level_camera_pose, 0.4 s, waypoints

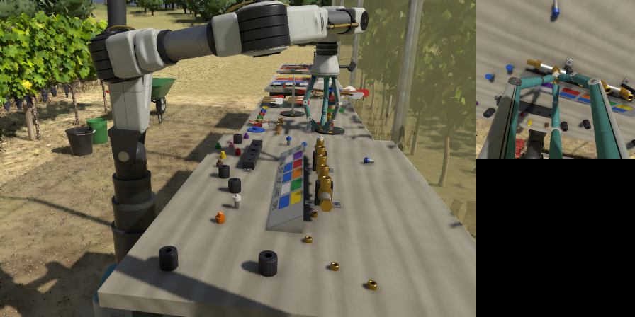R 247 259 1091, 0 100 0, -36 0 -93, 10, tips 0 -10 199, 10 6 199, -11 6 199. Base. Camera 387, 0 31 95, 100 0 0
R562565523500600500464500407010t500500500i500500500m500500500 B500500500

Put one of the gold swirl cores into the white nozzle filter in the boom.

R562568523500600500464500407000t500506498i491496497m509495497
